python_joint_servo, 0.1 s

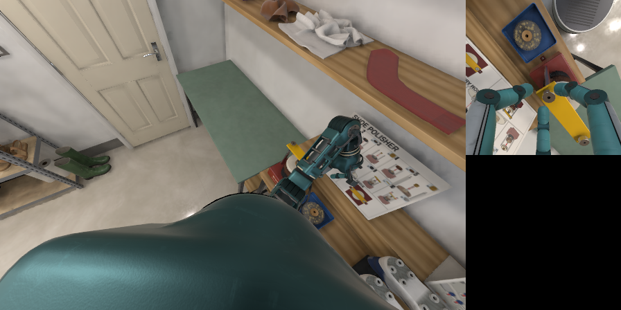R joints 28 37 92 -44 -114 -122, 461 -282 339, 1 0 -100, 35 94 0, 36, tips 0 -26 152, 23 13 152, -22 13 152. Torso joints 830. Camera 96 19 929, 49 14 -86, 27 -96 0
arm.servo_j([0.492, 0.643, 1.610, -0.772, -1.996, -2.127])
arm.gripper.move(0.036)
arm.move_thumb(0.000, -0.026, 0.152)
arm.move_index(0.023, 0.013, 0.152)
arm.move_middle(-0.022, 0.013, 0.152)
torso.move(0.830)

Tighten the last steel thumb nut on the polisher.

arm.servo_j([0.593, 0.582, 1.774, -0.698, -1.952, -2.346])
arm.gripper.move(0.067)
arm.move_thumb(0.000, -0.044, 0.152)
arm.move_index(0.038, 0.022, 0.153)
arm.move_middle(-0.038, 0.022, 0.152)
